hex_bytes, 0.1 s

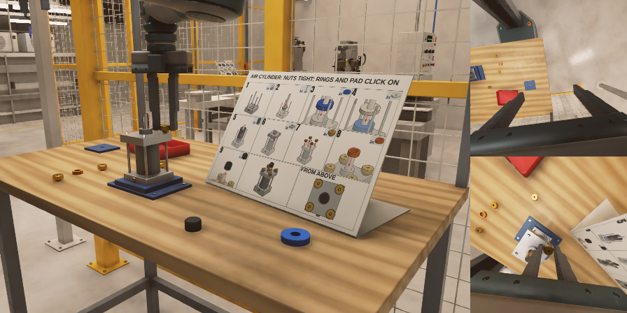R -163 152 914, 0 100 0, 98 0 -20, 30. L -638 -157 1348, 0 100 0, -79 0 62, 128. Base. Camera 1140, 0 24 97, 100 1 0

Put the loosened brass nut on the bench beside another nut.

80680380C80A7FEA8FC3C800800800800800800000800800800
